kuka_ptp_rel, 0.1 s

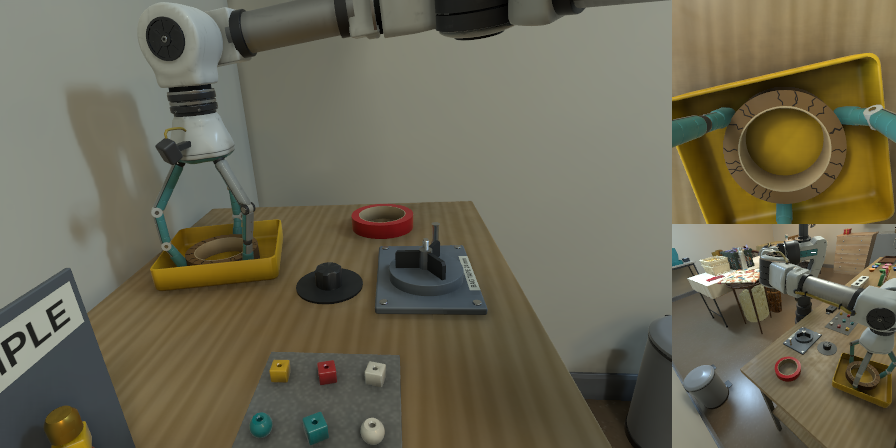R joints 102 7 -103 46 -78 84 -151, 708 24 21, 0 0 -100, 99 15 0, 99, tips 0 -55 199, 49 28 200, -48 28 200. Torso joints 252. Base. Camera 184 258 270, 70 -62 -37, -68 -73 -8

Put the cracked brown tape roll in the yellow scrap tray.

PTP_REL {A1 0.03, A2 -0.04, A3 0.01, A4 -0.07, A5 0.02, A6 0.04, A7 -0.03}
GRIP(101.4)
SET_index({index_x 0.9, index_y 0.8, index_z -0.3})
SET_middle({middle_x -1.0, middle_y 0.8, middle_z -0.3})
